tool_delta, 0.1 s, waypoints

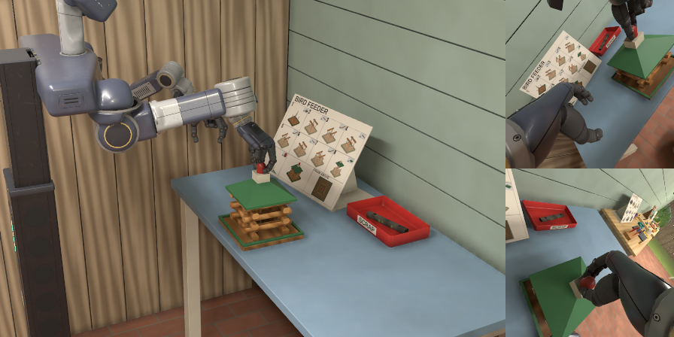R 34 808 1863, 0 100 1, 84 1 -54, 18, tips 15 30 124, 24 61 125, 7 64 126, -10 42 56, -22 41 51. L -136 794 2055, 0 100 0, -100 0 -6, 60, tips 15 -9 124, 24 -84 126, 6 -85 126, -10 -40 66, -21 -39 59. Base. Camera 1021, 0 40 92, 100 -1 0

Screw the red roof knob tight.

R500498499500500547486t504525491i498489496m499486494r500500500l500500500 L500500500500500500501t500501500i500500500m500499500r500500500l500500500 B500500500
